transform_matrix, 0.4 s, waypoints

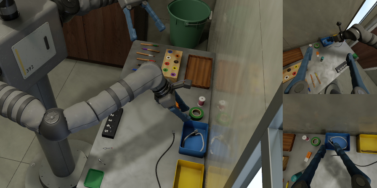R 675 149 1022, 49 30 -82, 52 -86 0, 31. L 434 267 1227, 73 -35 -59, -35 -93 13, 124. Camera 870 -531 1916, -33 57 -75, 86 52 2
right matrix: 0.700 0.519 0.491 0.675 0.426 -0.855 0.295 0.149 0.573 0.003 -0.819 1.022; gripper: 0.031
left matrix: 0.592 -0.347 0.728 0.434 -0.110 -0.929 -0.353 0.267 0.798 0.129 -0.588 1.227; gripper: 0.124

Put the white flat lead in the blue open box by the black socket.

right matrix: 0.704 0.519 0.485 0.658 0.429 -0.855 0.291 0.141 0.566 0.003 -0.824 1.044; gripper: 0.070
left matrix: 0.593 -0.345 0.728 0.434 -0.110 -0.930 -0.351 0.267 0.798 0.128 -0.589 1.227
